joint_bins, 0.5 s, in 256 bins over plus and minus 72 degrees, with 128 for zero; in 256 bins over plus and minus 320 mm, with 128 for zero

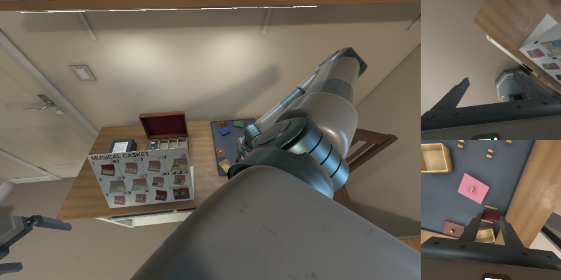R joints 31 93 -93 132 -141 42 6, 223 -467 46, 5 7 -100, -82 58 0, 52. L joints 114 -23 147 115 85 40 103, 529 288 190, 0 0 -100, 0 -100 0, 128. Torso joints 852. Base. Head -50 52. Camera 103 -61 770, 39 -47 -79, -77 -64 0

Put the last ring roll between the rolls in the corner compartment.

133 132 138 135 145 138 108 80 128 128 128 128 128 128 128 255 128 128 128 128 128 128
